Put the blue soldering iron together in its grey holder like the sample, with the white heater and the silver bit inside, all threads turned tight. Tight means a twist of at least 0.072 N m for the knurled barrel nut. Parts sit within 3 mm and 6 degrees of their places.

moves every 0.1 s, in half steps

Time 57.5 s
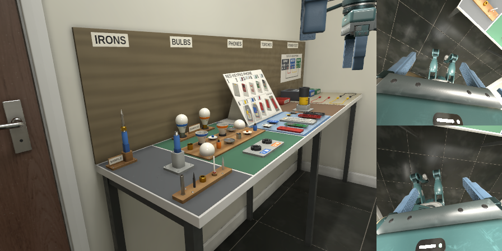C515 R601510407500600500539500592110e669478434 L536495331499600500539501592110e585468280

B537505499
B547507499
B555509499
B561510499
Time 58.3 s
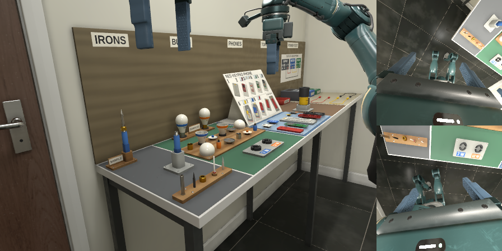C515 R554510419501600500539500592110e624478445 L488496344500600500540500592110e540468292

B554509500
B546508500
B535506500
B524504499
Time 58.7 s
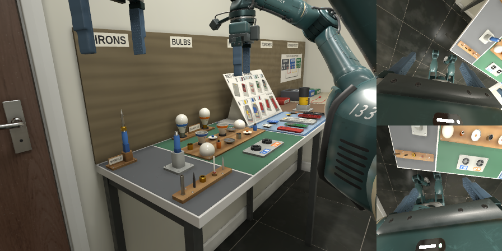C515 R536510424501600500539500592110e604478450 L470496348500600499540500592110e520468297

B512501499
hold
hold
hold
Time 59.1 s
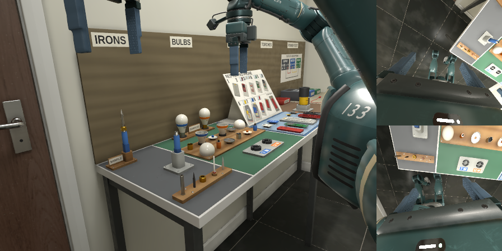C515 R535510424501600500540500592110e601478451 L469496349500600500540501592110e517468298

hold
hold
hold
R486514491500504500460e483504503
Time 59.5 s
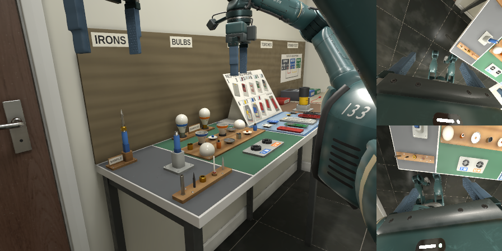C515 R534510424501600500540500592110e601478451 L469496349500600500540501592110e517468298

R470532479500510500460e467508505
R454556470500514500460
R446574464500514500460
R446588464500514500460
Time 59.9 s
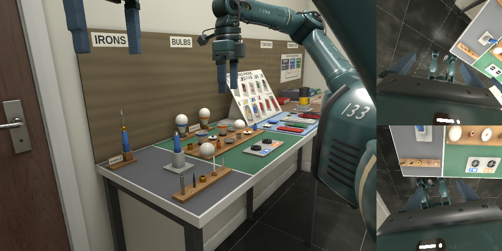C515 R526521419501600500547499588083e593479451 L469496349500600500540501592110e517468298

R451594468499516502460e452506493
R458598472499516502460e455506492
R463600474499516502460e453510492
R468602479499516502500e455516497
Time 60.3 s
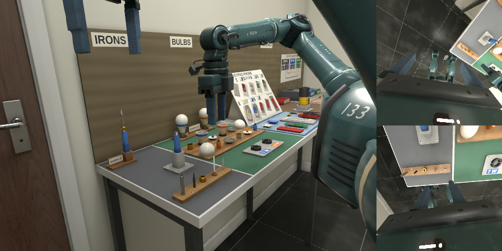C515 R517542412501600500557499582047e582481449 L469496349500600500540501592110e517467298

R476598485499516502500e459518499
R486576491499514502500e470514499
R493550497500514500500e483510499
R498528499500510500500e492506498
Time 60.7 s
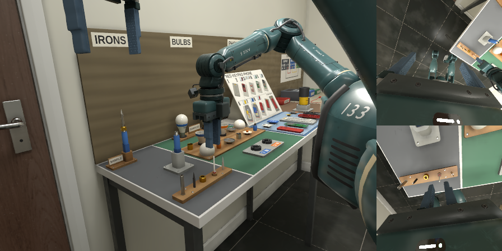C515 R513559410501600500567500575025e576484449 L469496349500600500540501592110e517467298

R500516500500506500500
R500506500499504502500
hold
hold
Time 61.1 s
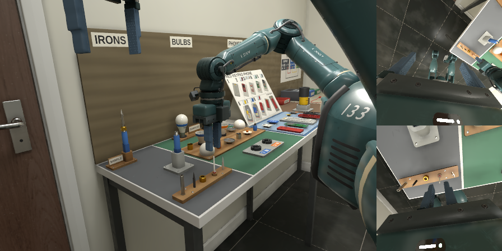C515 R513561410500600500568500573025e575484449 L469496349500600500540501592110e517468298

R501520498e491514509
R503540499e485528517
R502550501e482530516
R500548500e483522508
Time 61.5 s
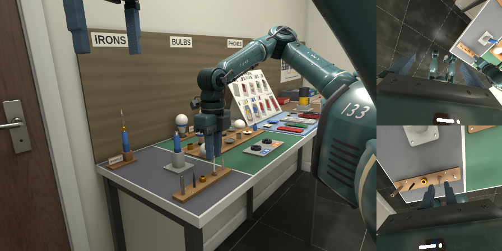C515 R514568410500600500568500573025e573489451 L469496349500600499540501592110e517467298

R500536500
R500524500
hold
R500504500
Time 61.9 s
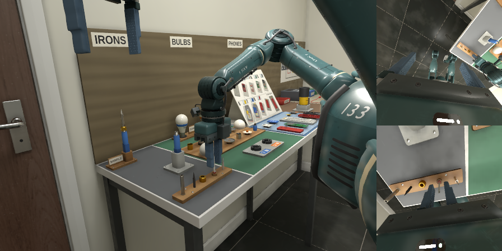C515 R514573410500600500568500573025e571491452 L469496349500600500540500592110e517467298

hold
R500500500500500500476
hold
hold
hold
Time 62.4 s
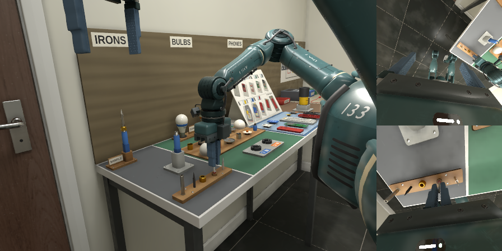C515 R514573410500600500568500573004e571491452 L469496349500600500540501592110e517467298

hold
hold
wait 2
R500480500
R499458502
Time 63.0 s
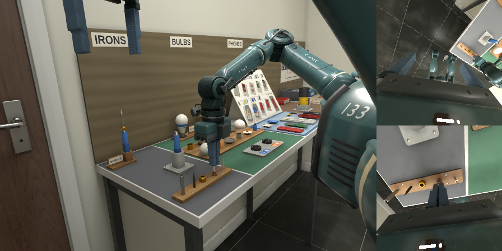C515 R514572410500600500568500573003e571490452 L469496349500600500540501592110e517467298

R494432504
R490414508e520474490
R479404517e514474484
R465406528e503480484
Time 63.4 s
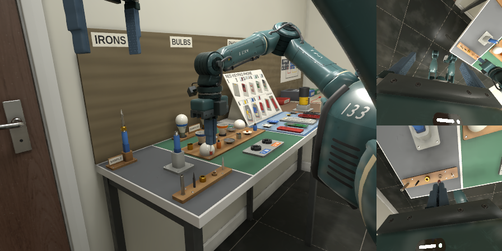C515 R511555412500600500568500573003e575486450 L469496349500600500540501592110e517468298

R449418538
R439432547
R429450553
R426470556
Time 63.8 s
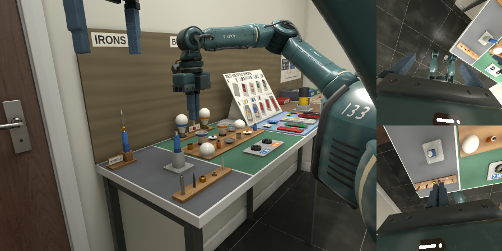C515 R499540421500600499568501573003e570485447 L469496349500600500540501592110e517468298

R437488550
R452500537e465510481
R469506523
R483506514
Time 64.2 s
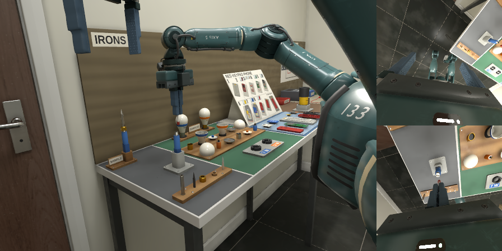C515 R488538429500600499568500573003e563488443 L469496349500600500540501592110e517468298

R491504509
R494502504
hold
hold
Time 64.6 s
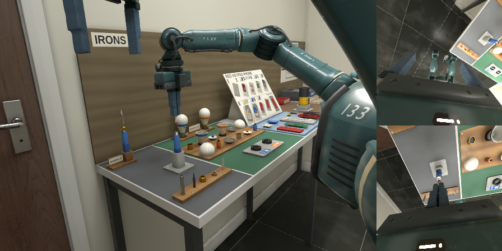C515 R487539431500600500568500573003e561489443 L469496349500600500540501592110e517468298

hold
hold
R500504500
R498510499
R499512497
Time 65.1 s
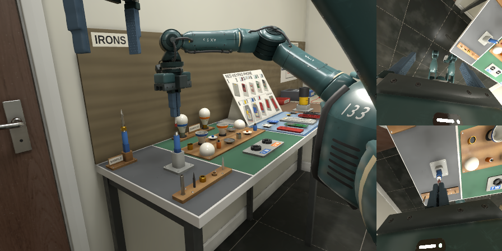C515 R487540430500600500568500573003e561489443 L469496349500600500540501592110e517468298

R499512497
R500512500
R499512502
R500512500
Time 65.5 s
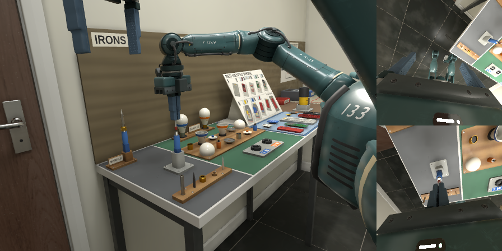C515 R486543430500600500568501573003e561490444 L469496349500600500540501592110e517468298

R500510500
R500508500
R500506500
R500506500
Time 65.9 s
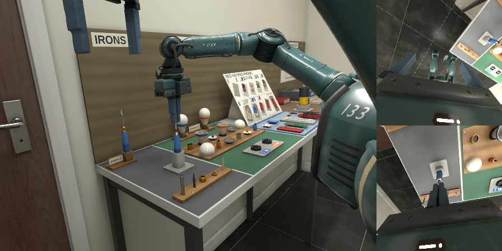C515 R487544430500600500568500573003e561490444 L469496349500600500540501592110e517468298

R500506500
R500508500
R500508500
R500508500
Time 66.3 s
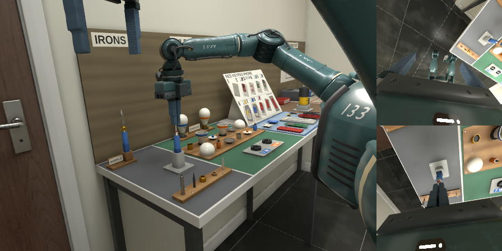C515 R487546430500600500568500573003e561491445 L469496349500600500540501592110e517468298

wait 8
R500502500
R500506500
R500512500
R500516500
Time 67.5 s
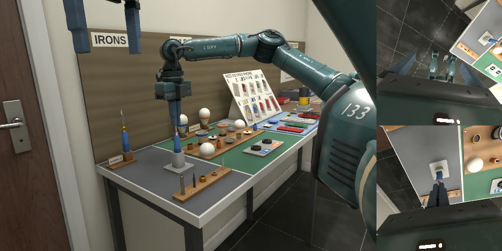C515 R487546430499600500568501573003e561491445 L469496349500600500540501592110e517468298

R500520500
R500526500
R499500502500500500500
R500500500499500497500
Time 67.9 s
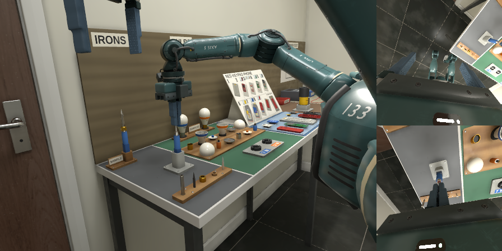C515 R487547430499600500568500573003e561491445 L469496349500600500540500592110e517468298

hold
hold
hold
hold
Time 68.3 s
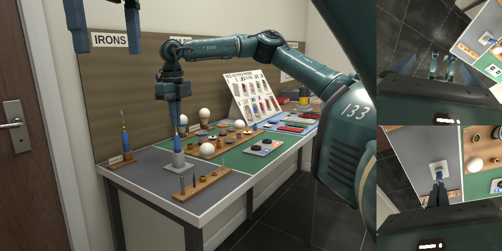C515 R487547430500600500568500573003e561492445 L469496349500600500540500592110e517468298

R500500500500500500521
hold
hold
hold
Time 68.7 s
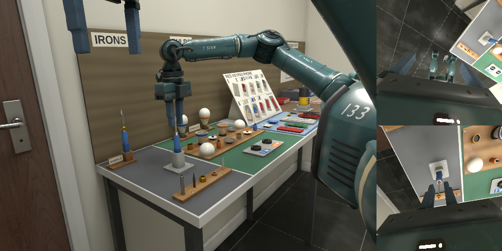C515 R487547430500600500568500573024e561491445 L469496349500600500540501592110e517468298

R503500499
R517496488
R536494475
R561500462
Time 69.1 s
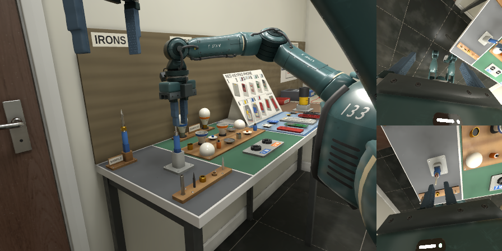C515 R492546427500600500568500573024e564490446 L469496349500600500540500592110e517468298

R584514457e559480525
R595534462e564488529
R594552473e561500535
R585568484e549514536
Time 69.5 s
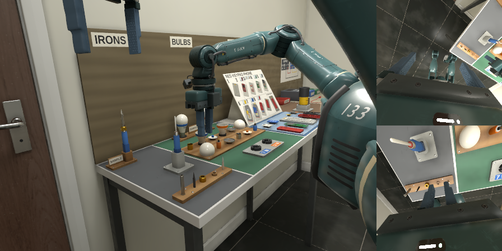C515 R511554420499600500568500573024e577488453 L469496349500600500540500592110e517468298

R573576490e538520533
R552566493499498497500e521528527
R533550495e509532524
R514530498e501526516
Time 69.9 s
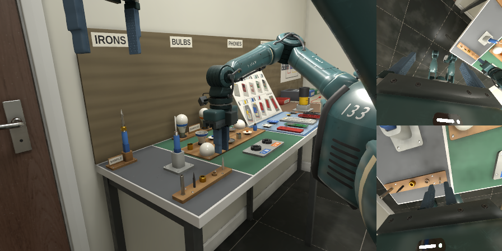C515 R521566418500600500568500573024e582493459 L469496349500600500540500592110e517468298

R505516498500500500500
R502508501
hold
R500500500
hold
R500502500
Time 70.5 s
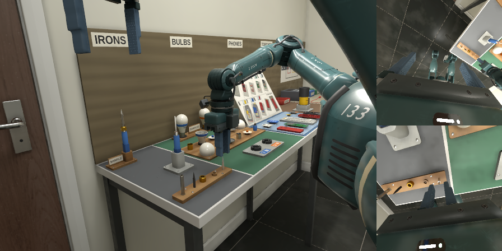C515 R521568418500600500568500573024e582495460 L469496349500600500540501592110e517468298

R500516500
R500530500
R501538498
R500538500
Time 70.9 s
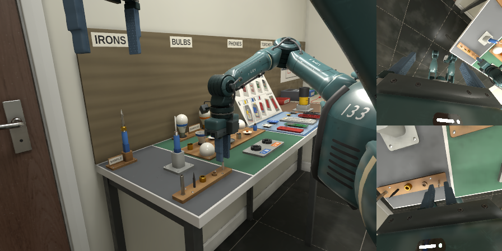C515 R521573418501600500568500573024e580497460 L469496349500600500540501592110e517468298

R500530500
R500520500
R500510500
hold
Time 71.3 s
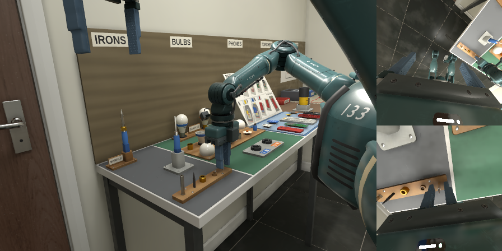C515 R521578418501600500568500573024e579499461 L469496349500600500540501592110e517468298

hold
R500500500500500500476
hold
hold
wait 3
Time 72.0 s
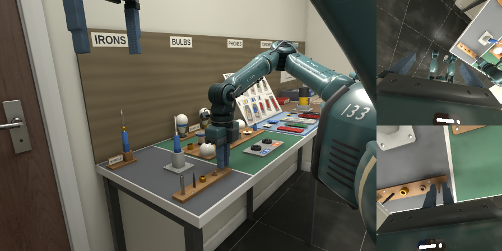C515 R521578418500600500568500573012e579499461 L469496349500600500540501592110e517468298

hold
hold
hold
hold
R500482500
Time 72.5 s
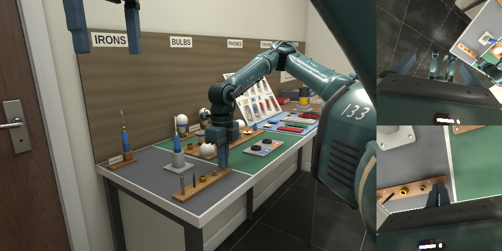C515 R522578418501600500568500573006e579499461 L469496349500600500540501592110e517468298

R500458500
R497432501
R495412502
R487402505
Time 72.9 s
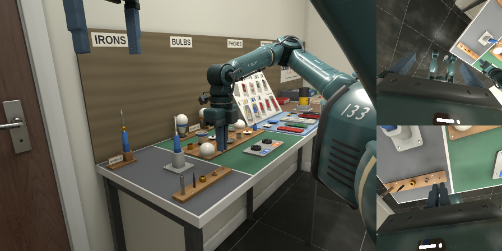C515 R521562418500600500568500573006e582495460 L469496349500600500540501592110e517468298

R476402509
R460406515e487470476
R448412518e476470471
R434424523e462476467
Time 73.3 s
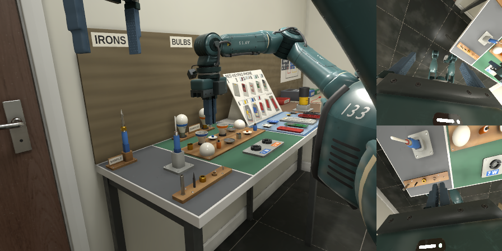C515 R511543422500600500568500574006e580489456 L469496349500600500540501592110e517468298

R424436526
R413454530
R411472530
R426490527
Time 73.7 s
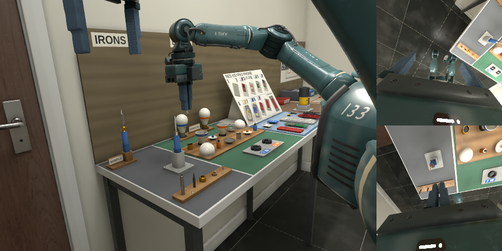C515 R494534427501600500568500574006e568488448 L469496349500600500540501592110e517468298

R444500520
R465506515
R479506508
R489504504
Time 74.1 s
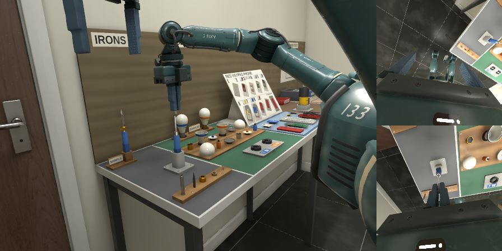C515 R487535430500600500568500574006e561491444 L469496349500600500540501592110e517468298

R495502502
hold
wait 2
R500502500
R500506500
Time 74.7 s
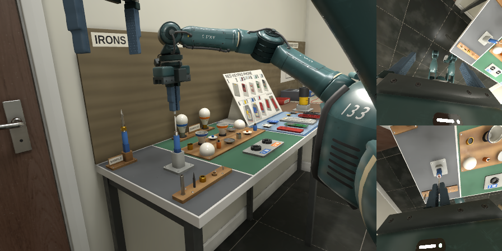C515 R486535430500600500568500574006e560491444 L469496349500600500540501592110e517468298

R500510500
R500510500
R500508500
R500506500
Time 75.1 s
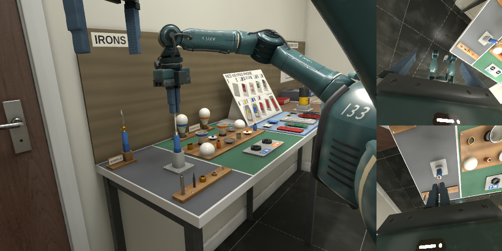C515 R486537430500600500568500574006e560492445 L469496349500600500540501592110e517468298

R500506500
R500508500e501496498
R500510500
R500512500
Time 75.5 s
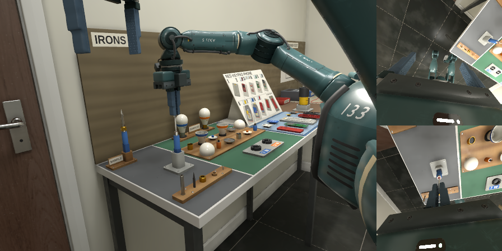C515 R486539430500600500568500574006e560491444 L469496349500600500540501592110e517468298

R500512500
R500512500
R500512500
R500512500
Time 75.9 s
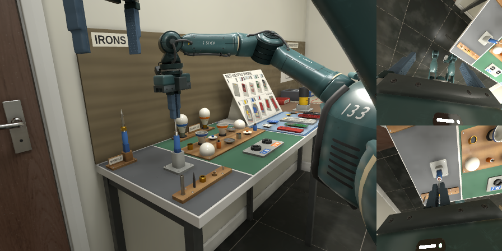C515 R486542430500600500568500574006e560492445 L469496349500600500540501592110e517468298

R500510500
R500508500
R500506500
hold
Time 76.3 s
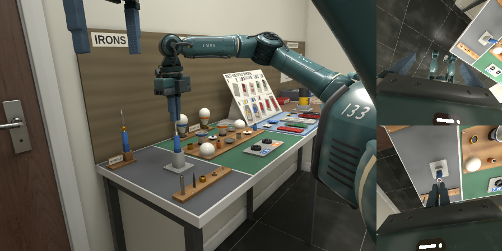C515 R486543430500600500568500574006e560493446 L469496349500600500540501592110e517468298

R500500500
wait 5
R500500500500500500520
hold
hold
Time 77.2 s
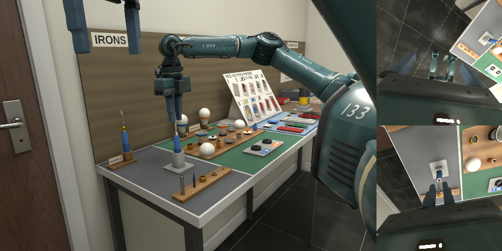C515 R486543430500600500568500574023e560493446 L469496349500600500540501592110e517468298

hold
hold
R507498490
R521494474
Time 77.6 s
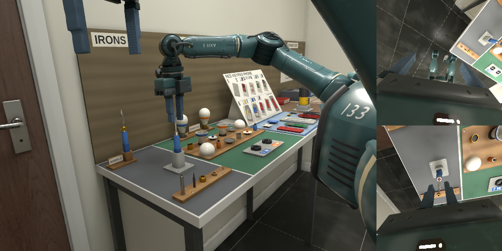C515 R487543429500600500568500574026e561493446 L469496349500600500540501592110e517468298

R529496447
R532504422
R523518407
R513530400e481488474
